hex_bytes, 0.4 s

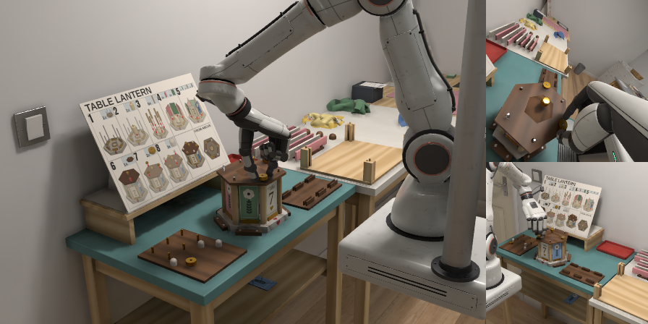R 34 551 1381, 0 100 0, 84 0 54, 14, tips 20 41 177, 23 89 178, 10 63 99, -14 58 89, -31 58 79. Base. Camera 720, -1 35 94, 100 3 0

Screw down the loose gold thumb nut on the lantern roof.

800800800800800800FFF75C8917FC89A7787FB800800800800800800800800800800800800
